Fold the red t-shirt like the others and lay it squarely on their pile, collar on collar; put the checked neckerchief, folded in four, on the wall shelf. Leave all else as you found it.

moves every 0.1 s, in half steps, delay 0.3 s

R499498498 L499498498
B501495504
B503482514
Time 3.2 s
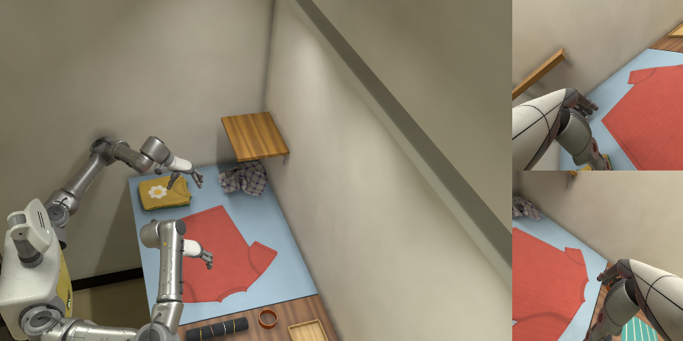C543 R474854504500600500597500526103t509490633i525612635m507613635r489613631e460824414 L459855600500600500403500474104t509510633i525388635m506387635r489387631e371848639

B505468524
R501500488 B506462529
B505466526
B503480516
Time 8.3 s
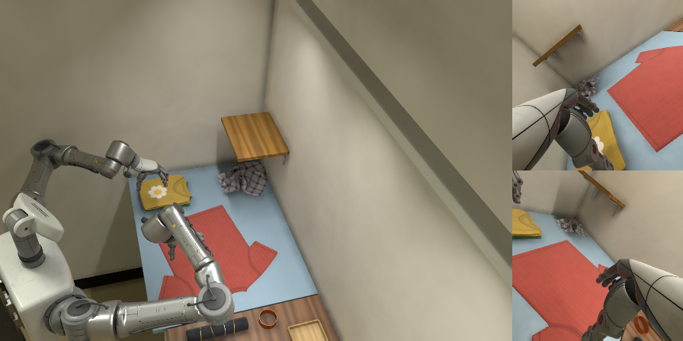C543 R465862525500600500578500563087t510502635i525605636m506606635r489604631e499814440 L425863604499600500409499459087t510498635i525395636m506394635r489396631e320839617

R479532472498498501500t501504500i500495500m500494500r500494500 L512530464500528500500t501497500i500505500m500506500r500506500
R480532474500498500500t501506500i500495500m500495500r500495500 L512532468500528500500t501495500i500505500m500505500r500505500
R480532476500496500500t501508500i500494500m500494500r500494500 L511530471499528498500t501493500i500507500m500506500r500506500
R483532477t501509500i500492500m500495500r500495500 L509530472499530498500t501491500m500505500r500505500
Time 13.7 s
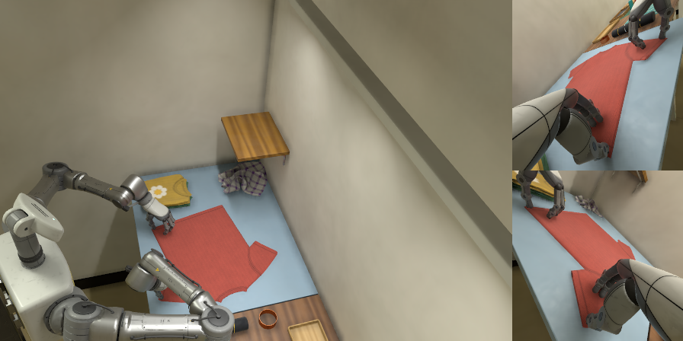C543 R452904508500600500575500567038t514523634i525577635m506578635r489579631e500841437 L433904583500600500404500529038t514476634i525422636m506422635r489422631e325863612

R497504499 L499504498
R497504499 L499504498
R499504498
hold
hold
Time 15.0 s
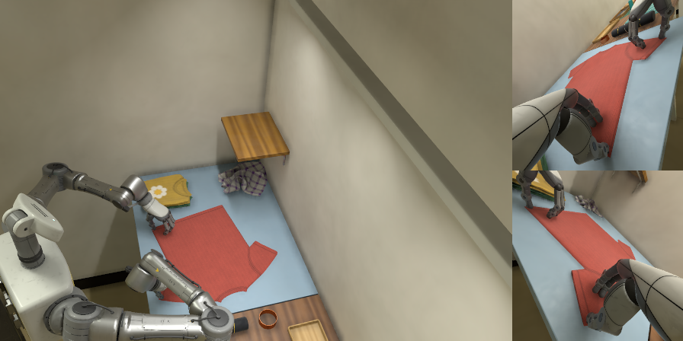C543 R452905508500600500575500567036t514525634i525577635m507577635r489577631e500841437 L434905583500600500404500529037t514476634i525423635m506423635r489423631e325864612

Rt501518493i499487496m500491498r500495500 Lt501483493i499512496m500508498r500505500
R500500500t499509497i499491498m500494499r500494500 L503498497t499490497i499509498m500506499r500505500
R503498501t499508497m500496500 L504498498t499491497r500504500
R503500501t499509497i499490497m500496500r500496500 L504498498t500490496i499511497m500503500r500504500
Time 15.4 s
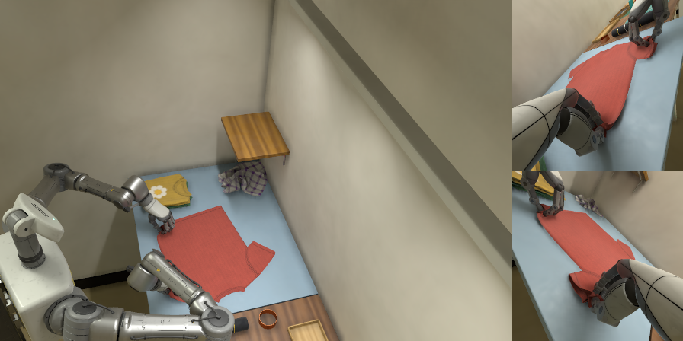C543 R452905508500600500575500567000t519550627i524564632m506567632r489571631e500841437 L435905583500600500404500529000t519450627i524436632m506433632r489428631e326864612

R503500501t499508497i499490497m500496500r500496500 L503498497t500491497i499511497m500503500r500504500
R503500501t499508498r500496500 L503498497t500491497m500503500r500504500
R503500503t499508497m500496499r500497500 L503500497t500489496i499511497m500504500
R503500501t500512495i498488496m500495499r500497500 L505500496t500486494i499514495m500505499r500503500
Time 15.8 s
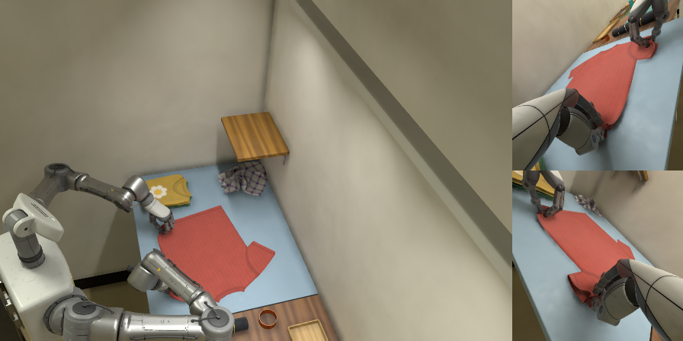C543 R453905509500600500575500567000t519550628i524563633m506563633r489565631e500841437 L435905583500600500404500529000t519450629i524436634m506437633r489434631e327864612

R503500501t500513495i498487496 Lt500485494
R503500501t501517492i498484494m500494498 L504500498t501482492i498516494m500506498r500502500
R503502501t501518492i498484494r500498500 L504500498t501482491i497517494r500502500
R503502501t501519491i498483493m500493497r500498500 L503500497t501481490m499507497
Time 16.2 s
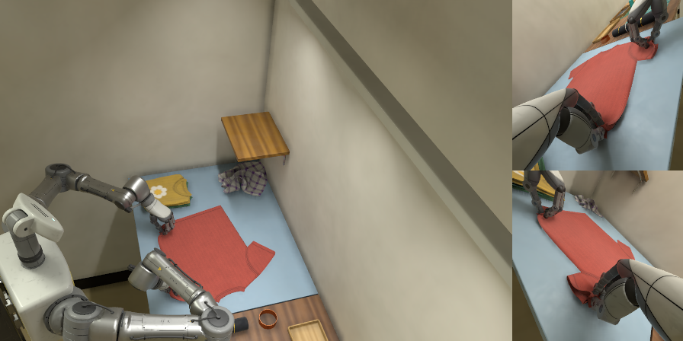C543 R453905509500600500575500567000t519550629i524563634m506561633r489561631e500841436 L436905582500600500404500529000t519450630i525436634m506438634r489438631e328865612

R503500501t501519490 L503500497t501481490i498518493r500502500
R503502501t501519490i497483493r500498500 L504500498t502480490i498518493m500507497
Rt501519490 Lt502480490
Rt501519490i497483493 Lt502480490m500507497
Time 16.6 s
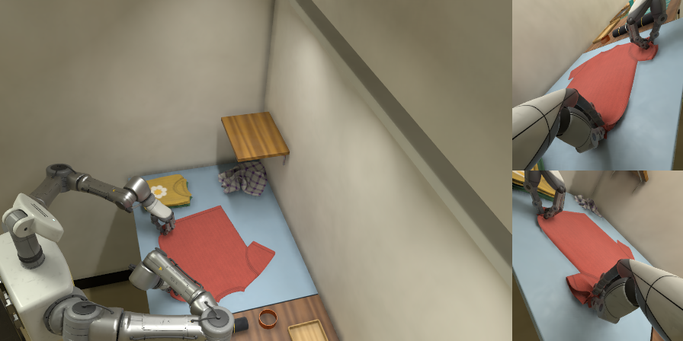C543 R454905510500600500575500567000t519550630i525562634m507560634r489559631e500840436 L437905582500600500404500529000t519450630i525437635m506439634r489440631e329865612

Rt501519490 Lt502479490i496518493r500501500
Rt501520490m499493497 Lt502479489
Rt501520490 Lt502479489m500508497
Rt501520490 Lt502479489i498519492r500501500
Rt501520490i496482493m500493497 Lt502478489
Rt501520490 Lt502478489
Rt502520490i497482493m500493497 Lt502478489
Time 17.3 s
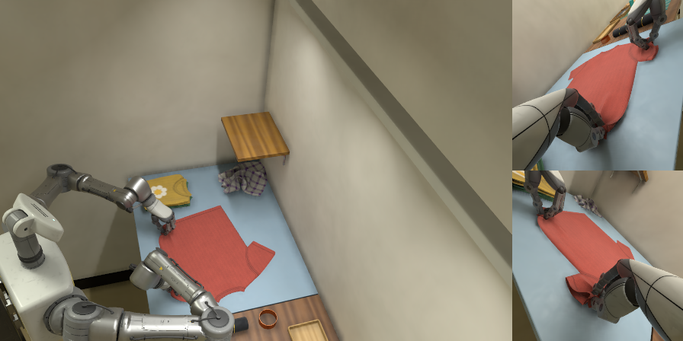C543 R455905510500600500575500567000t519550630i525562635m506560634r489558631e500840436 L437905582500600500404500529000t519450631i525437635m506440634r489442631e329865612

Rt502521490m500493497r500499500 Lt502478489m500509496r499501500
Rt502521489i498482492 Lt502478489
Rt502521489i497481492m500492496 Lt502478488r500501500
Rt502521489r500499500 Lt502478488i495519492
R497500499t502521489 Lt502478488
R499492498499498503500t502521489 L499498498t502478488
R500482500t502522489 L500494500499500503500t502478488
R503474501499500503500t502522489 L500490500498500505500t502478488
R503472501499500503500t502522489 L500488500498500505500t502478488
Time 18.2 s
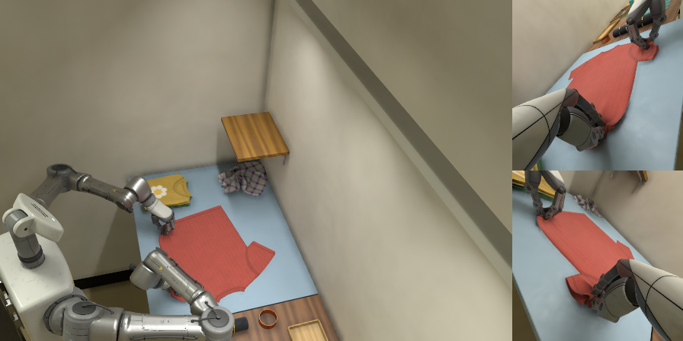C543 R455904510500600500575500567000t519550630i525562635m506559634r489556632e500840436 L437905582500600500404500529000t519450631i524437636m507440634r489444631e329865612

R507468501499498503500t502522489 L503486501498500505500t502478488
R511468504497498503500t502522489r500499500 L503486501498500505500t502478488
R514468507498500505500t502522489 L504486500496500506500t502478488
R517466508498500505500t502522488m500491496 L505486502496500506500t502478488
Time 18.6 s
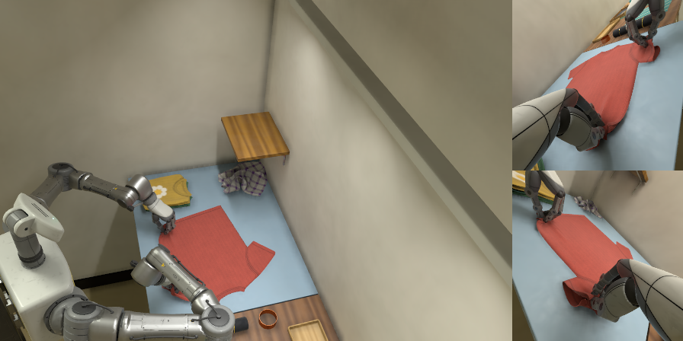C543 R455899511498600499574502567000t519551631i525562635m506559634r489556632e500835434 L438903582497600498404497529000t519449631i523437636m507440634r489444631e331863613

R519466509498498505500t502522488 L508486503495500509500t502478488
R522468510498498505500t502522488 L508486503496500511500t502478488
R527468512499498507500t502522489i496480492 L511486504496500511500t502478488
R531470515497498508500t502522489 L510488502494500511500t502478488
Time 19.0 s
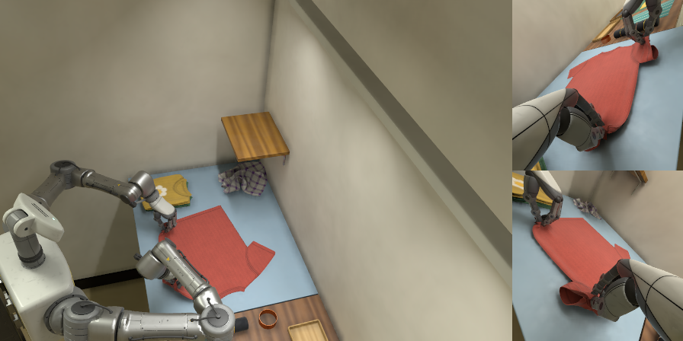C543 R459892512495600497573506568000t519551631i525562636m507559635r489555632e501829432 L439900583492600496404494529000t519449631i523437636m507439634r489444631e335860614

R533472516497498508500t502522488 L511488504494498511500t502478488
R537474519497498508500t502523488i498479491r500499500 L511488506494498511500t502478488
R539478520497498508500t502523488m499490496 L512488508492500512500t502478488
R542482521497498508500t502523488 L514488507492500512500t502478488
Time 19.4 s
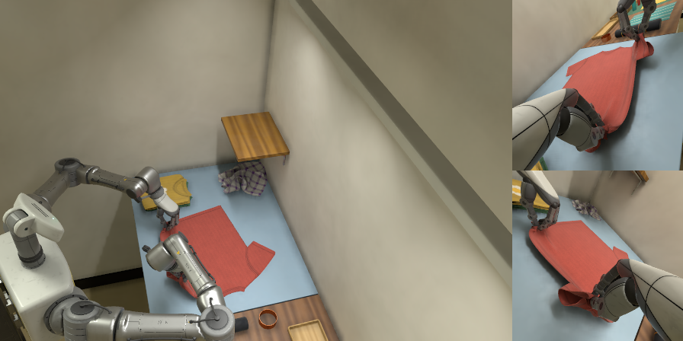C543 R464886516490599495572511569000t519550631i523562636m507559635r489555632e501825428 L440898584484598491405487529000t519449631i523437636m507439634r489444631e341857614

R544486520497498508500t502523488 L514492507493500514500t502478488
R545490522497498508500t502523488 L516494506495500513500t502478488
R545494522497498508500t502523488 L516494506495500513500t502478488m499509496
R545498522498498510500t502523488 L514496507493500514500t502478488
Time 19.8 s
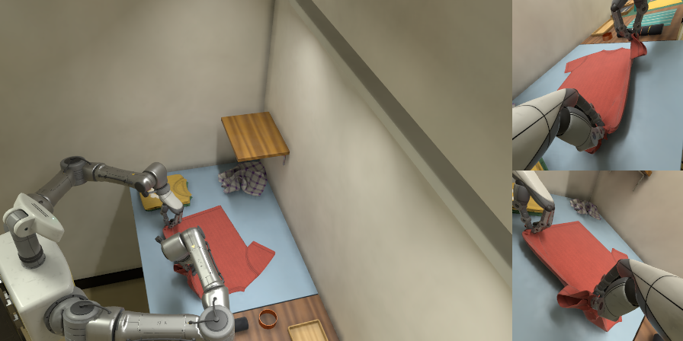C543 R473882520484598491570518569000t519550631i522562636m506559635r489554632e500824427 L443896585475596486407480530000t519449631i523436636m507439634r489444631e348855614

R542504521498498510500t502523488 L514498507493500514500t502478488
R542508521497498508500t502523488 L514500507493500514500t502478488
R539510520496498506500t502523488 L513500505494500511500t502478489
R537514519496498506500t502523488 L511502506494500511500t502478489
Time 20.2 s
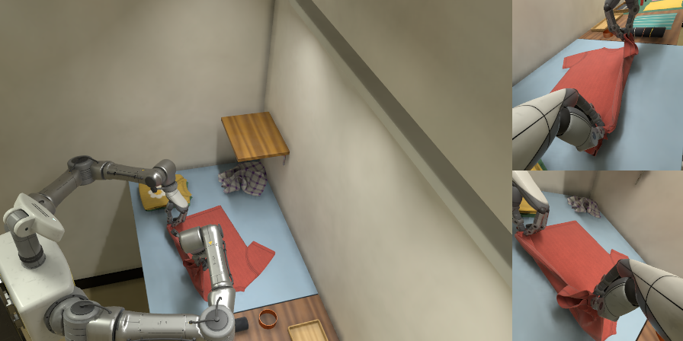C543 R482881524478597489567524570000t519550631i522562636m506559635r489554632e501825428 L446895587466592482409473531000t519449631i523436636m506439635r489444631e354853613

R532518518499498507500t502523488 L509502505494500511500t502478488
R532522517499498507500t502523488 L509504505496500511500t502478488i498521491
R528524514498498505500t502523488 L508506503496500511500t502478488
R525524511498500505500t502523488 L508506503495500509500t502478488
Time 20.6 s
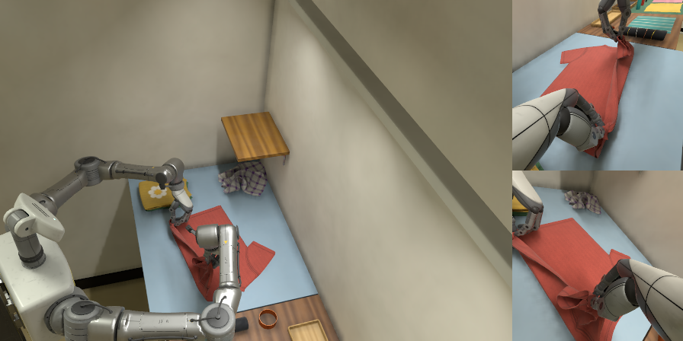C543 R490883529472595485564530570000t519550631i522563636m506559635r489554632e501828432 L449896588457587477412466533000t519449631i523436636m506440635r489444631e361852611

R519526509497500503500t502523488 L506506504495500509500t502478488
R517528508497498503500t502523488 L505508502497500508500t502478488
R514528507499498503500t502523488 L503508503496500506500t502478488m500509496
R511528506500500504500t502523488 L503508501498500505500t502478488
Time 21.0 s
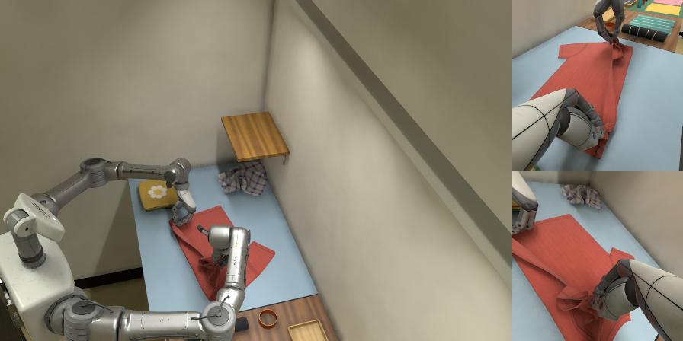C543 R497888532467593483562535570000t519550631i522563636m506559635r489554632e500832436 L450897589451583473415460534000t519449631i522436636m506440635r489444631e367852609

R508526503499500503500t502523488 L503508501498500505500t502478488
R504524500499500503500t502523488 L500508500498500505500t502478489
R500524500t502523488 L499506498t502478488
R500522500t502523488 L499506498499500503500t502478488
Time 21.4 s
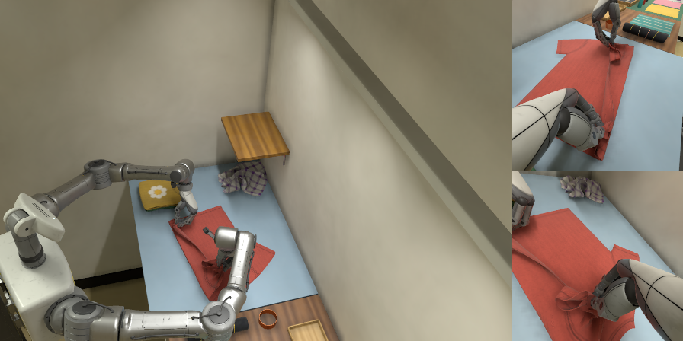C543 R500896534464591481560539570000t519550631i522563636m506559635r489554632e500837439 L452899590446579471417456535000t519449631i522436636m506440635r489444631e371852607

R500510500500500500500t502523488 Lt502478488
Rt502523488 Lt502478488
R497498499t502523488 Lt502478488
Rt502523488 Lt502478488
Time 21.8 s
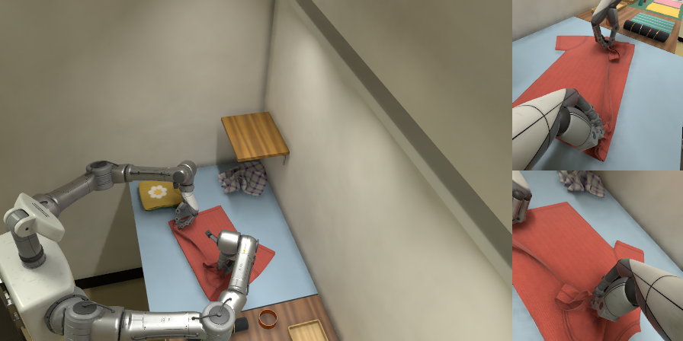C543 R501900534463591480559540570000t519550631i522563636m506559635r489554632e500839439 L452901590444577470418455536000t519449631i522436636m506440635r489444631e373853606

Rt502523488 Lt502478488
Rt502523488 Lt502478488
Rt502523488 Lt502478488
Rt502523488 Lt502478488
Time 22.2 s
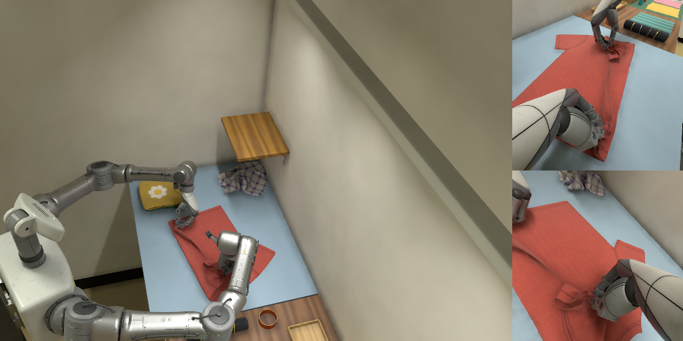C543 R501901534463591480559540570000t519550631i522563636m506559635r489554632e500840439 L452901590444577470419454536000t519449631i522436636m506440635r489444631e373853606

Rt502523488 Lt502478488
Rt502523488 Lt502478488
Rt502523488 Lt502478488
Rt502523488 Lt502478488
Rt502523488 Lt502478488
Rt502523488 Lt502478488
Rt502523488 Lt502478488
Rt502523488 Lt502478488
Rt502523488 Lt502478488
Rt502523488 Lt502478488
Rt502523488 Lt502478488
Rt502523488 Lt502478488
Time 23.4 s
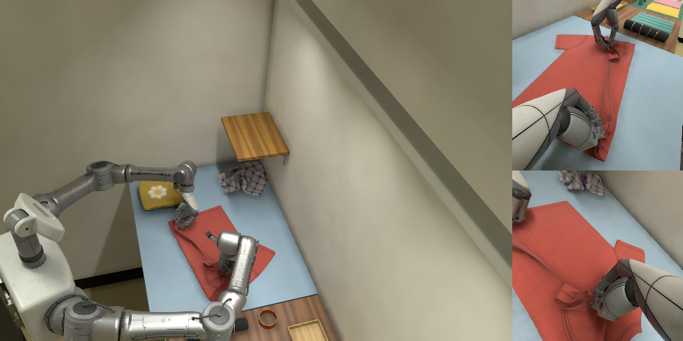C543 R501901534463591480559540570000t519550631i522563636m506559635r489554632e500839439 L452901590444577470419454536000t519449631i522436636m506440635r489444631e373853606

Rt502523488 Lt502478488
Rt502523488 Lt502478488
Rt502523488 Lt502478488
Rt502523488 Lt502478488
Rt502523488 Lt502478488
Rt502523488 Lt502478488
Rt502523488 Lt502478488
Rt502523488 Lt502478488
Rt502523488 Lt502478488
Rt502523488 Lt502478488
Rt502523488 Lt502478488
Rt502523488 Lt502478488
Rt502523488 Lt502478488
Rt502523488 Lt502478488
Rt502523488 Lt502478488
Rt502523488 Lt502478488
Rt502523488 Lt502478489
Rt501517492i500482493m500493497r499501500 Lt501484492i500518493m500507497r500499500
Rt499503499i501491497m500498499r499505500 L500496500t499498499i501509497m500502499r500496500
R500498500t498489503i502500499m500504500r500508500 L500494500t498511503i502502499m500497500r500492500
Ri501498499m500502500r500506500 Lt498512504i502502500m500498501r500495500
Rt497486503i501502499m500506500r500506500 L497496499t497516503i502498499m500494500r500494500
R500498500t499494501i501501500m500502500r500502500 L500496500t499507501i501498500m500498500r500498500
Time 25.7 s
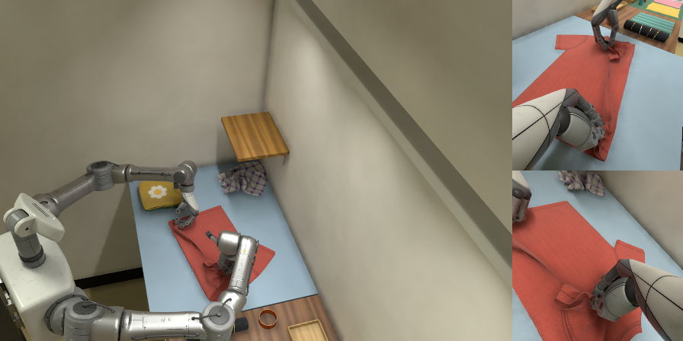C543 R501901534463591480559540570000t519549632i524563636m506559635r488557631e500839439 L452900590444577470419454536000t519450631i523436636m507440635r489442631e373853606

Rt499495500i500505500m500505500r500505500 L500496500t499505500i500495500m500496500r500496500
R500498500t500499500i500502500m500501500r500502500 L500496500t500499500i500498501m500499501r500498500
R500498500t499497500i500505500m500504500r500505500 Lt500503500i500496500m500496500r500495500
R500498500t499495500i500506500m500505500r500506500 L500498500501500497500t499504500i500495500m500495500r500495500
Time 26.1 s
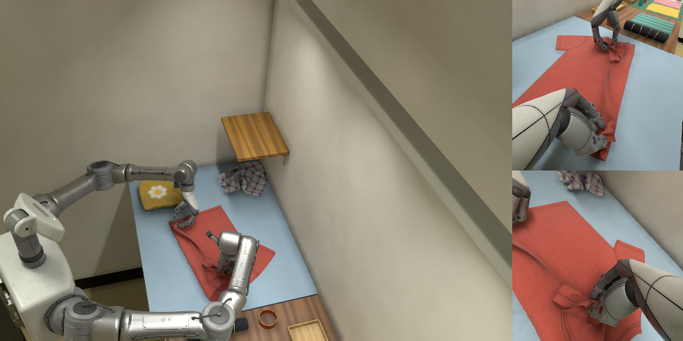C543 R501901535463591480559540570011t516536634i525564635m506564635r489564631e500840440 L452900590444577470419454536014t516465634i525435635m507435635r489435631e373852606

R503496501504500494500m500505500r500505500 L502498499503500492500
R503496503506498489500t500499500i500500501m500501500r500501500 L503496501507500486500t500500499i499500500m500500501r500501500
R506496504507500486500t500499500i500501500m500502500r500501500 L503496503510500483500t500501500i500499500m500499500r500499500
R509498505507500486500t500499500m500501500 L508496503511500480500
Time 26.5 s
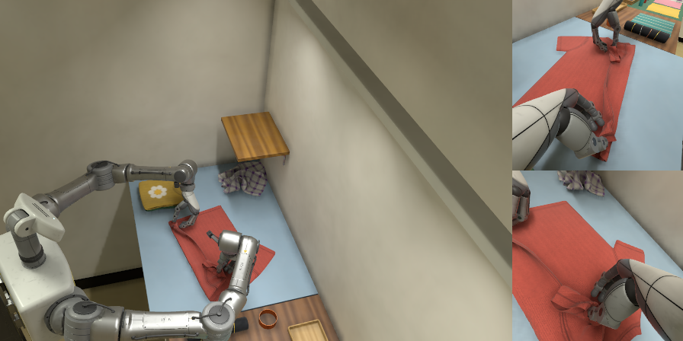C543 R502901535463591480560539570020t516532634i525569635m506569635r488570631e500840440 L453900590445578470418455536021t515468635i525431635m507430635r489430631e373852606

R511500506507500486500 L511498504511500480500e485500507
R514500507507500486500m500501500r500501500 L511500506509500481500t500501500
R514498507507500486500t500499500 L511500506509500481500
R517498508509500485500i500501500 L512498508510500483500t500501500i500499500m500499500r500499500
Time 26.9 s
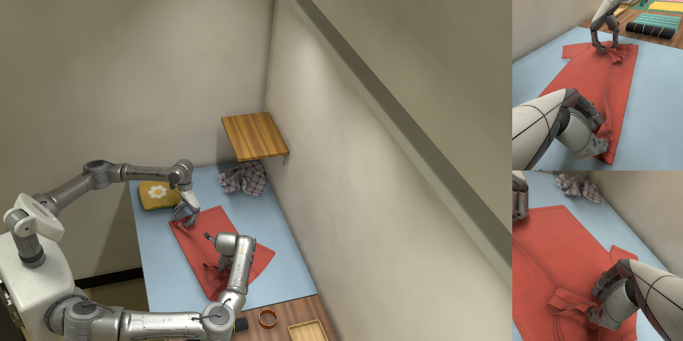C543 R505901537474595486563528572024t515531634i525571635m506571635r488571631e500838438 L455900592457587477412465533024t515470634i525429636m507429635r489429631e368853608

R517498508508500488500 L512496508510500483500
R516498506508500488500t500498500i500502500m500501500r500501500 L513496505509500481500t500501500
R515494509506500489500 L511494506510500483500t500501500i500499500m500499500r500499500
R515490509505500491500m500502500r500502500 L511490506510500483500
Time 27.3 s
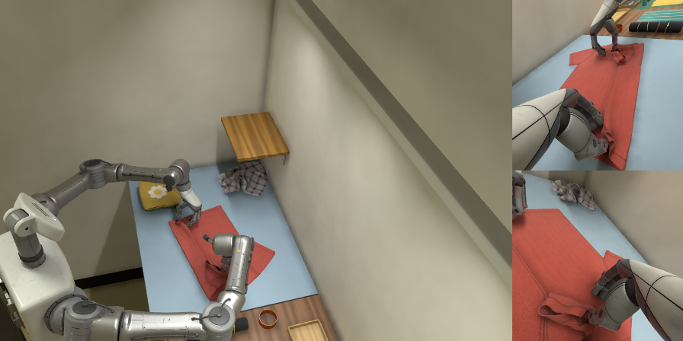C543 R508901539482598490565519573025t515530634i525572635m506572635r488572632e500838438 L459900594467593483409473531026t515470634i525428636m507428635r489428631e365854609

R517484508505500491500t500499500 L512484508508500483500t500502500i500498500m500498500r500498500
R517478508505500491500t500499500i500501500m500502500r500502500 L514480507508500483500t500501500i500499500m500499500r500499500
R517472510505500491500t500498500 L513474505508500483500t500502500i500498500m500498500r500498500
R519470509505500491500i500502500 L513472505509500485500t500501500i500499500m500499500r500499500
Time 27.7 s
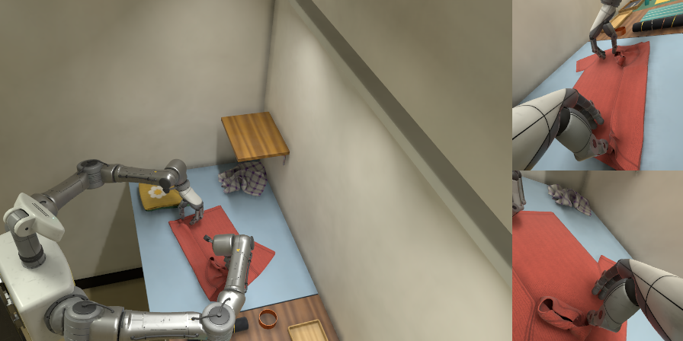C543 R513900541490599495566511574029t515528634i525573635m506573635r488574632e500837438 L463898596481598490406485529028t515471634i525427636m507427635r489427631e361855610

R519466509505500491500t500498500m500501500r500501500 L514470507509500485500t500502500i500498500m500498500r500498500
R519466509503500492500m500501500 L514470507509500485500
R511476506502500495500 L509480505506500489500
hold
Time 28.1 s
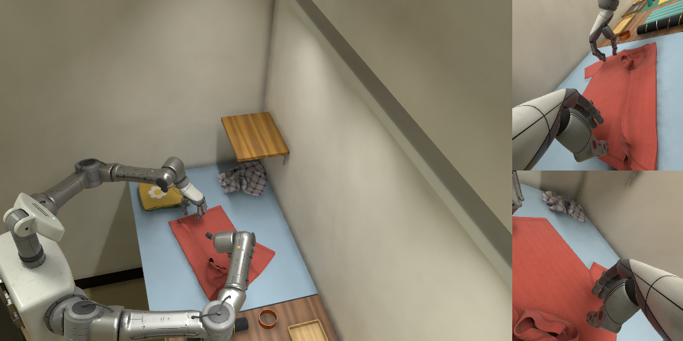C543 R517893543496600498567504575032t515526634i525575635m506575635r488575632e500834438 L466893598492600496404494529032t515473634i525425636m507425635r489425631e360854611

hold
hold
R479498487500498500500t500501500i500501500r500499500 L497496499
R460498474500496500500t500506499i500498500m500499500r500497500
R445498465502494499500t500502500i500500501r500498500
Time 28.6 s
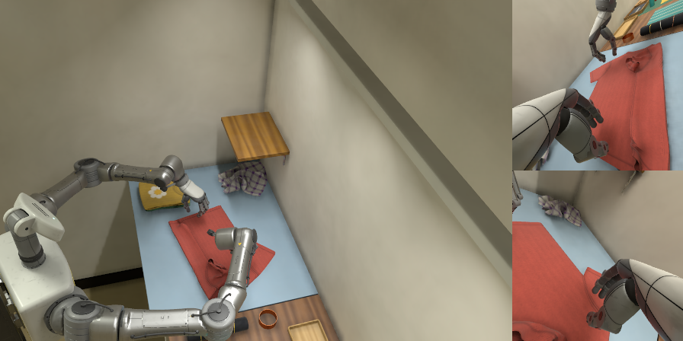C543 R519891544498600499567502575033t514526634i525575635m506576635r488576632e500833438 L468891599497600499404497529034t515474634i525424636m507424635r489424631e359854611

R441498461500494500500t501503500i500496500m500495500r500497500
R439500462500492500500t499500500i500499500m500499500r500497500
R438500464500492500500t501508498i500495498m500498499r500496500
R443500466500492500500t500500501i500499500m500499500r500498500
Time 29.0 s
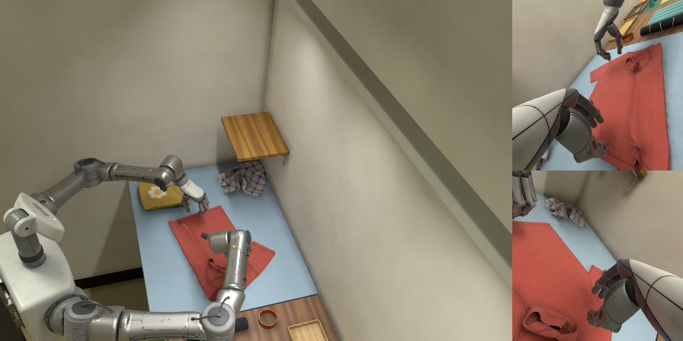C543 R512891540499600500565501576029t515529634i525575635m506575635r488574632e500832433 L468890599497600499404498529034t515474634i525424636m507424635r489424631e359854611

R449500470498490501500t500502500i500497500m500496500r500496500
R459500477498490501500t500501501i500498501
R468502483500490500500t501504500i500496500m500496500r500497500
R478508490500492500500i500496500m500496500
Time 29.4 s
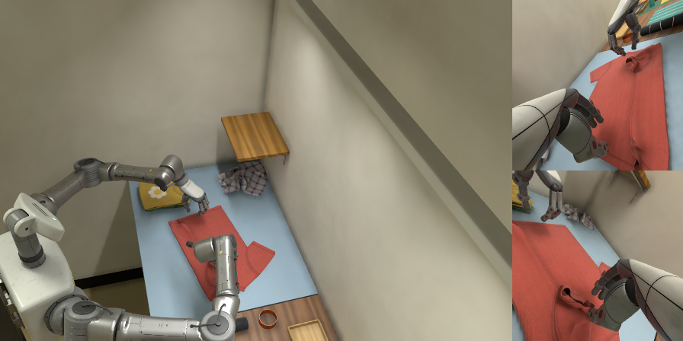C543 R499891532500600500560500580023t516532634i525571635m506572635r488570632e500830425 L468890599497600499404497529034t515474634i525424636m507424635r489424631e359854611

R484516494499492503500t500506498i500496499m500498499
R490526498499492503500t500500501i500499500m500499500
R493530499500494500500t500501500
R495530498500496500500t500508498i499496499m500498500
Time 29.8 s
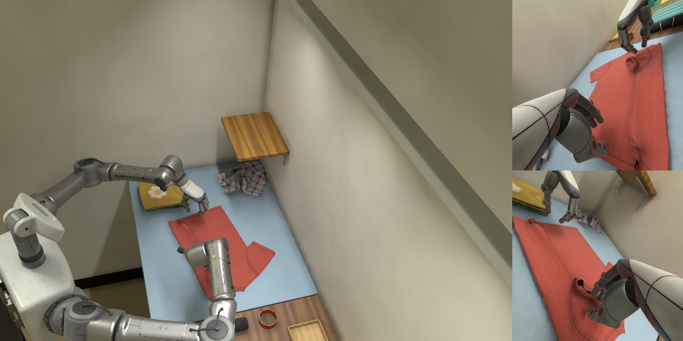C543 R493892529501600500554500584015t516535634i525567635m506567635r488567632e500831423 L468890599497600499404497529034t515474634i525424636m507424635r489424631e359854611

R496526500500496500500t500501499i500501500m500501500
R503518507t500498501i500500501m500500501
R510510517m500500501
R511504524
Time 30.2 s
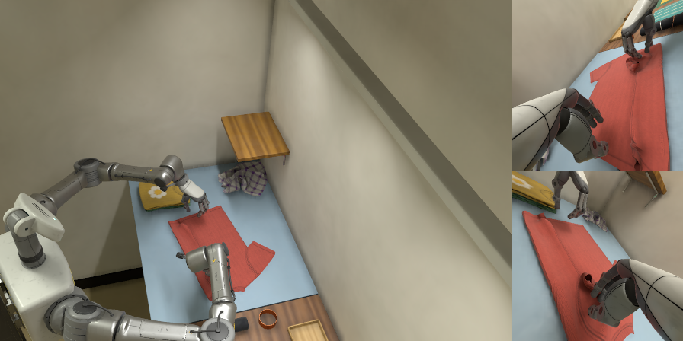C543 R492898528500600500551501586011t516538634i525566635m506566635r488566632e500834423 L468890599497600499404497529034t515474634i525424636m507424635r489424631e359854611

R511500526t500499500
R512500523
R512500523
R512498523
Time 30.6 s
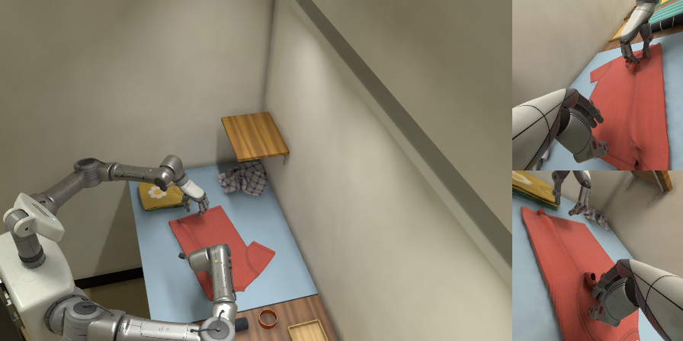C543 R494901532500600499550501587013t516536635i525566636m506566636r488566632e500836427 L468890599497600499404497529034t515474634i525424636m507424635r489424631e359854611

R512498521
R512498521
R512500521
R512500523
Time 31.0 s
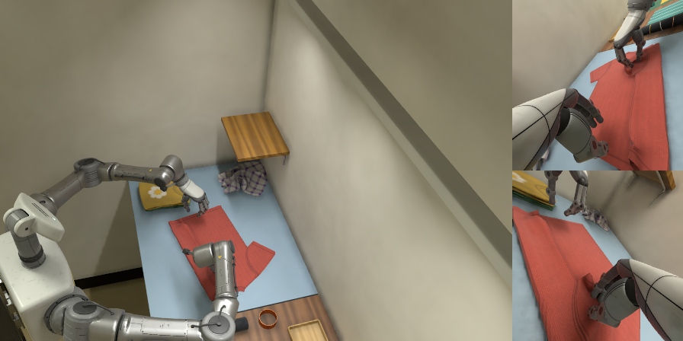C543 R497901537500600499550501587014t516536634i525566636m506566636r488566632e500837430 L468890599497600499404497529034t515474634i525424636m507424635r489424631e359854611

R512498523
R512498523
R512498521
R512498521
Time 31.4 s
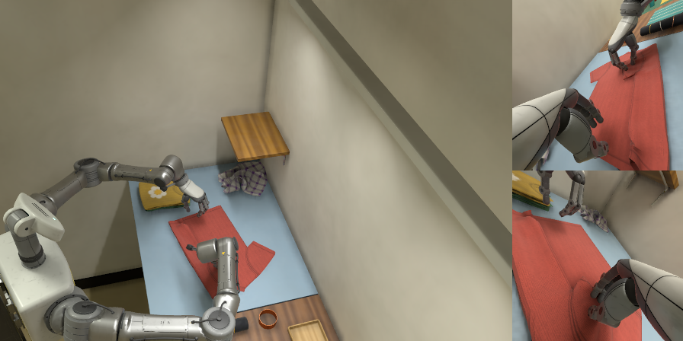C543 R499902542499600499550501587014t516536634i525566636m506565636r488566632e500838435 L468890599497600499404497529034t515474634i525424636m507424635r489424631e359854611

R512498521 L499498498
R512498523
R512498521
R505498511
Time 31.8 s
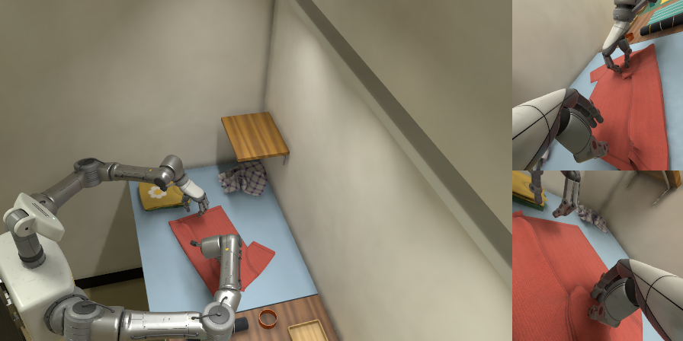C543 R503902548500600499550501587014t516535634i525565636m506565636r488566632e500839440 L468890599497600499404497529034t515474634i525424636m507424635r489424631e359854611

R501498502
hold
hold
hold
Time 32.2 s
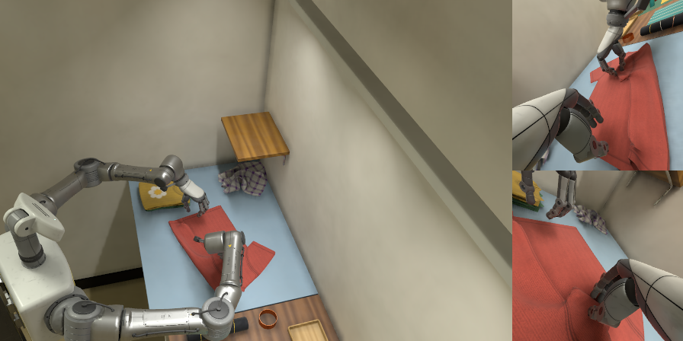C543 R505902551500600499550501587014t516535634i525565636m506565636r488566632e499839443 L468890599497600499404497529034t515474634i525424636m507424635r489424631e359854611

R506490504t500499500i500501500m500501500r500501500 L507500506500494500500
R517482508502504499500 L519498513500488500500
R524476509502506499500t500498500i500502500m500502500r500502500 L525498517501484497500
R526474510500506500500t500499500r500501500 L528498518501480497500
R529472511500506500500t500498500i500502500m500503500r500502500 L531498521502478499500
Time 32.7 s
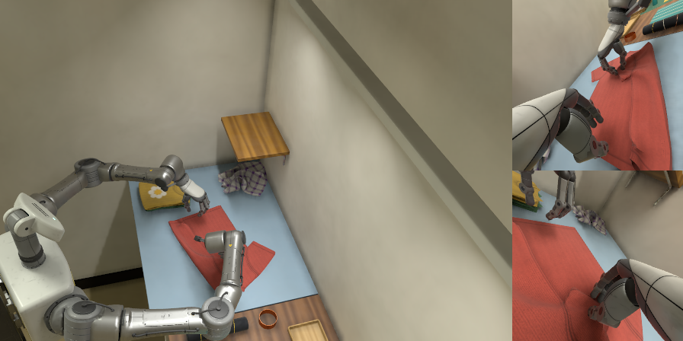C543 R507900552500600500551500586015t516535634i525566636m506566636r488567632e499838444 L470891600497600498403497524034t515474634i525424636m507424635r489424631e361854611

R532474512500508500500t500499500m500501500r500501500 L532498523502478499500
R536476512500508500500t500497500i500503500m500503500r500503500 L531498521503476497500
R540480511499508498500t500499500i500501500m500501500r500501500 L530500522503474497500
R542486510501510497500t500497500i500503500m500503500r500503500 L530500522504472498500
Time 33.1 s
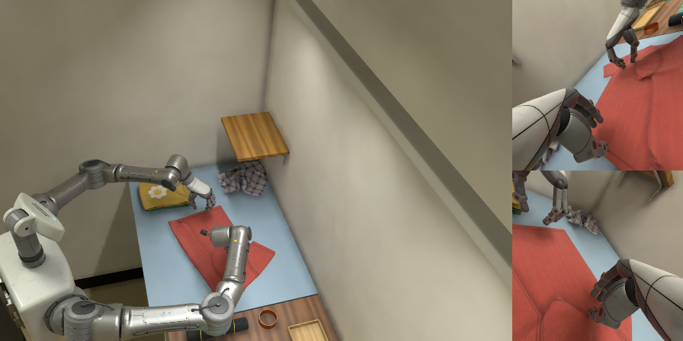C543 R513895555499600500555501583019t516533634i525568636m506569636r488569632e499836447 L477891605498600498400498509034t515474634i525424636m507424635r489424631e366854609

R543492509502512499500t500499500i500501500m500501500r500501500 L529498520502472499500
R543496509502512499500t500497500i500503500m500502500r500503500 L527498516501474497500
R545500508499510498500t500499500i500501500r500501500 L524500515504474498500
R546502506499510498500t500498500i500502500m500502500r500502500 L519504513504474498500
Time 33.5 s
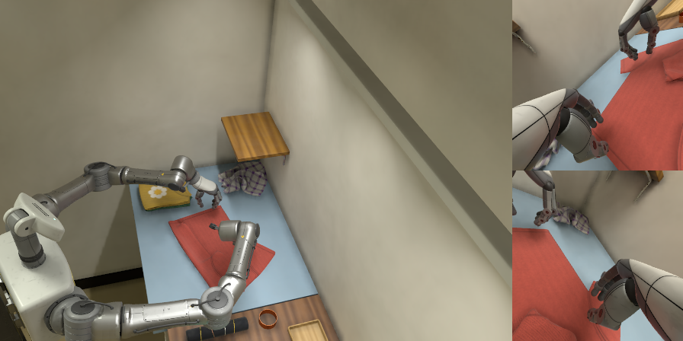C543 R521892557500600500560500580023t515531634i525571636m506571636r488571632e498835450 L483891610499600499400499492034t515474634i525424636m507424635r489424631e370855607

R545504504502512499500i500500499m500501500r501500500 L516508512502476499500i500501500m500501500r500501500
R545506502502512499500t500498500i500502500m500502500r500502500 L516510511502478499500
R542508501501510497500t500499500i500501500m500501500r500501500 L515512509502480499500
R539510500501510497500t500499500i500502500m500501500r500502500 L510514508502482499500
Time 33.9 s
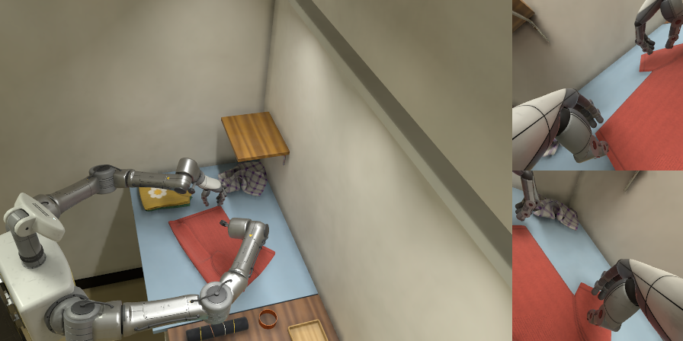C543 R533893559499600500567501574027t515529634i525572636m506573636r489573632e497835455 L488892614500600500404500471033t515474634i525424636m507424635r489424631e376856603

R537510499499508498500t500499500 L507514506500484500500t500499500e517502488
R530512500499506498500m500501500 L504512505500486500500
R525510497501506497500 L503508503502488499500
R513506499 L502506499502492499500
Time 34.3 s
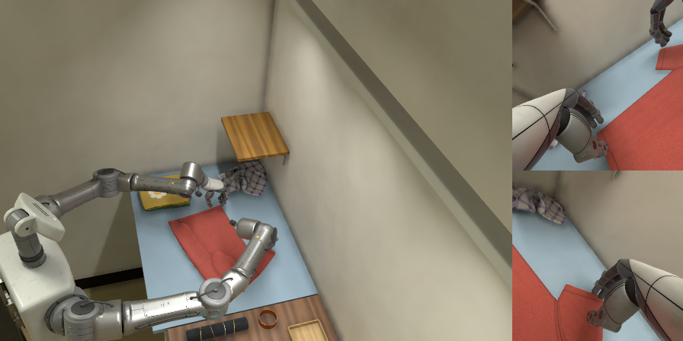C543 R542896560499600500572501569030t515528634i525574635m506574636r489575632e495837460 L491895616500600500409500458033t515474634i525425636m507425635r489425631e380857601

R502500499500502500500
hold
hold
hold
